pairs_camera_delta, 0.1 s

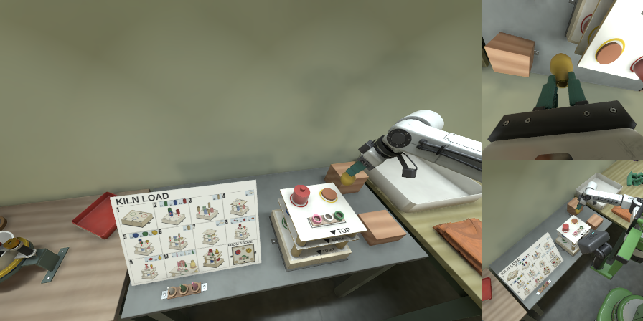R 400 33 636, -20 52 83, -79 41 -45, 23. Base. Camera 1485, 0 -75 -67

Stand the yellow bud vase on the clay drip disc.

position x=-39 y=+2 z=-34 rotation rx=-0.1 ry=-0.3 rz=+0.1 grip=-6 | base forward=+0 left=+0 turn_left=+0.0
